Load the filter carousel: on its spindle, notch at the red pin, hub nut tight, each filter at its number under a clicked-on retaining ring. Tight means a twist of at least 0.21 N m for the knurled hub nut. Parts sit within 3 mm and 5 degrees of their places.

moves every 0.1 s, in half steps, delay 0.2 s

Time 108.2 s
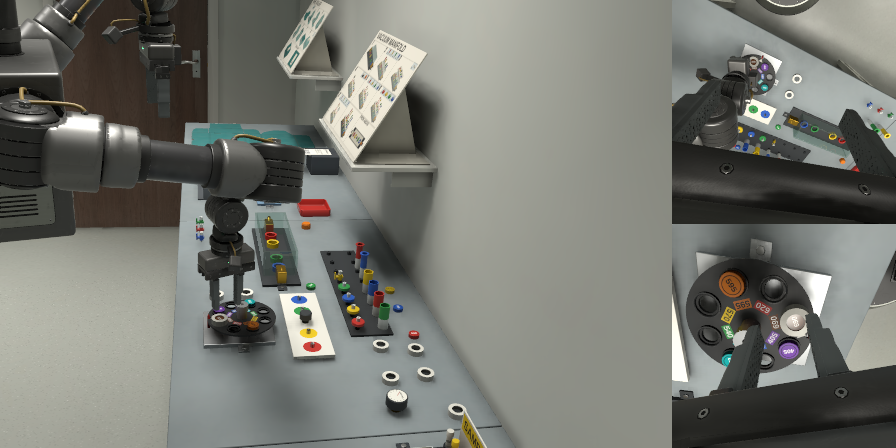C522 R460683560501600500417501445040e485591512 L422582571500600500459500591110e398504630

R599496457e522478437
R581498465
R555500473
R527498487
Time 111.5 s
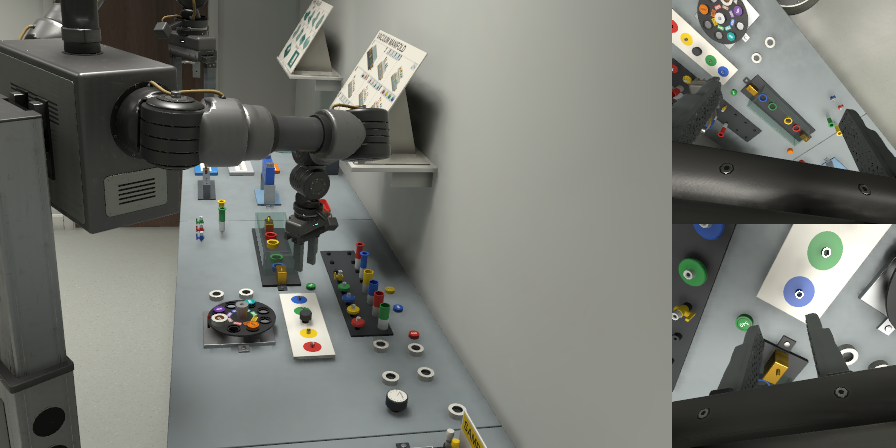C522 R498681606500600500442500419040e523584558 L433582605500600500429500571110e388504651

hold
hold
hold
hold
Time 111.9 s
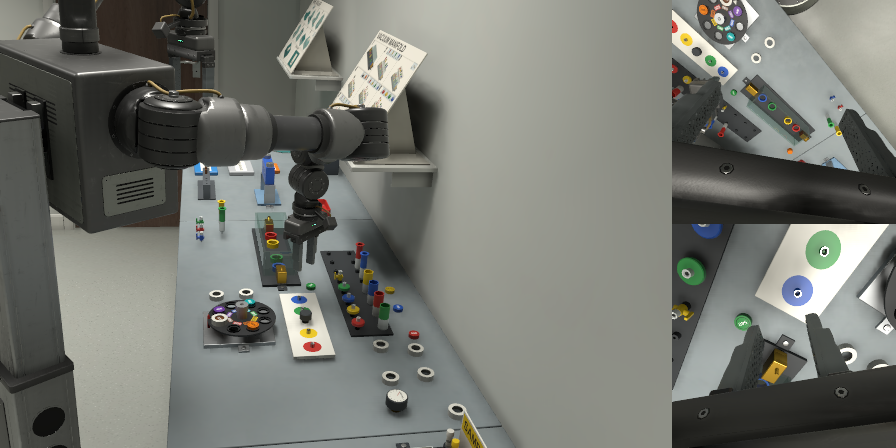C522 R498681606500600500442501419040e523584558 L432582605500600500429500571110e388504651

R506496492500496500497
R513494482500490500500
R529490471500482500500
R545490463498476499500
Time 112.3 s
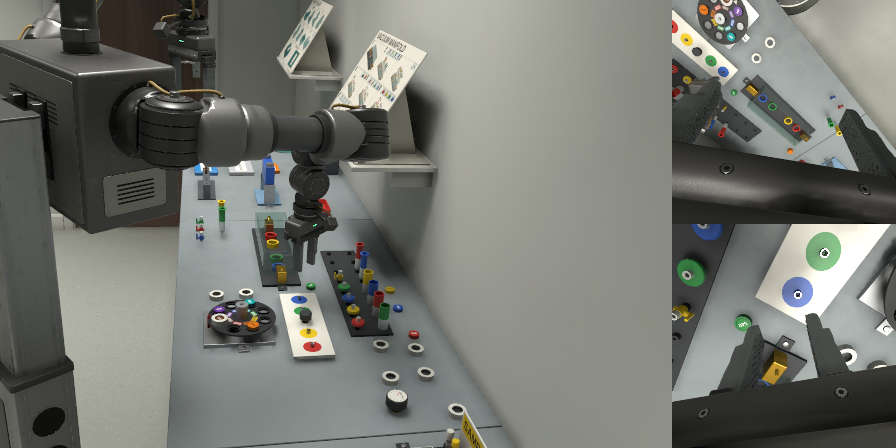C522 R498681606500600500443501418040e524584558 L432582605500600500429500571110e388504651

R565490459498470496500
R580490459496466492500
R591490471496466489500
R595492483497466488500
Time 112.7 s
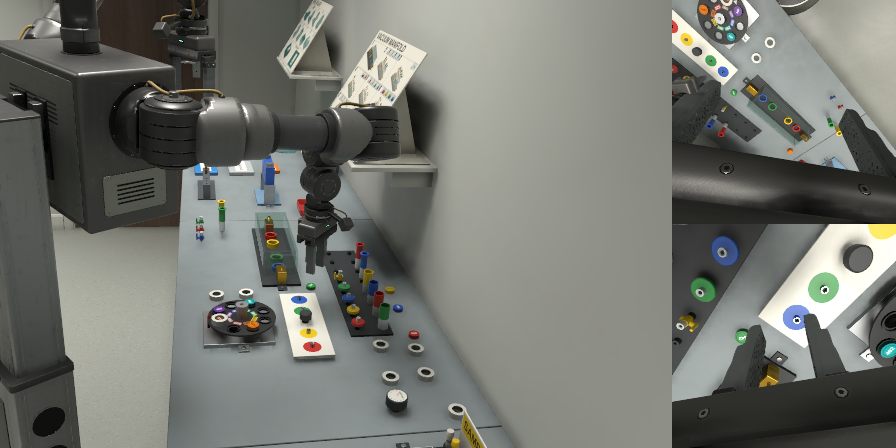C522 R509678598502600500459501409037e530580548 L432582605500600500429500571110e388504651

R598496495498466486500e507480490
R599498504496466485500e500482500
R599502511496466485500e498488506 Le497502498
R597508517499466484500e496498509
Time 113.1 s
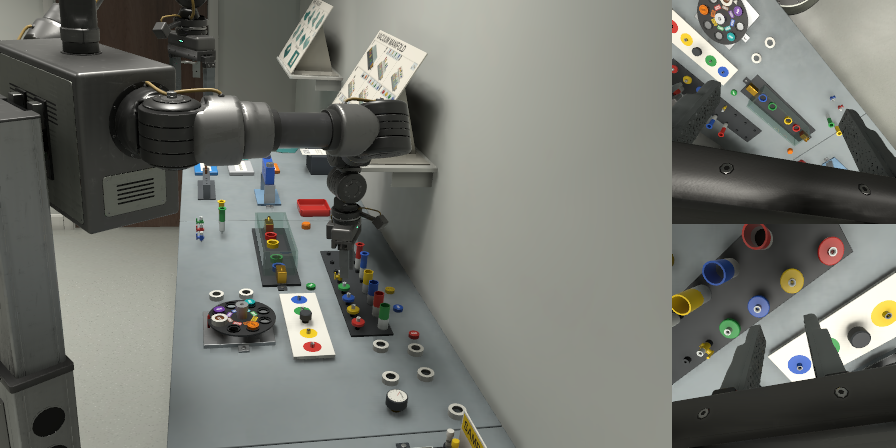C522 R528677595511599499482501402037e531576545 L432582605500600500429500571110e388504651

R589524521502466484500e497520508
R579542524502464484500e495544506
R563562522501466486500
R552568521502468487500
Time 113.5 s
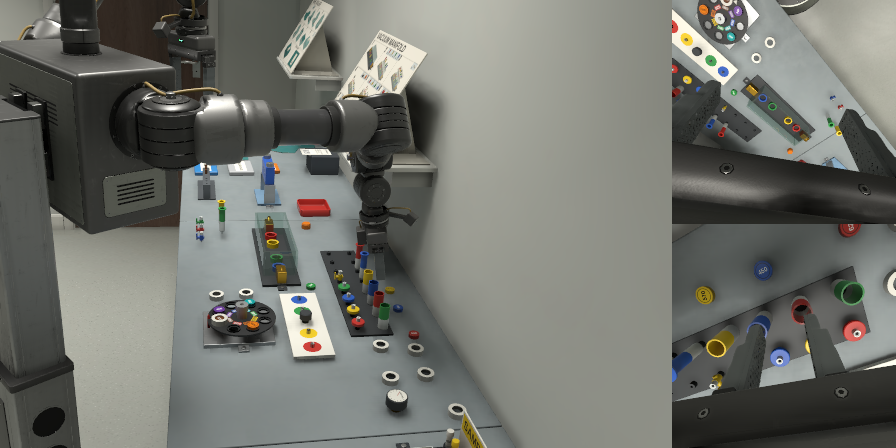C522 R547680598521598502506500400037e530579547 L432582605500600500429500571110e388504651

R534566518503474490500e490562503
R522552514503480492500
R511538506502486497500
R505520504501492498500
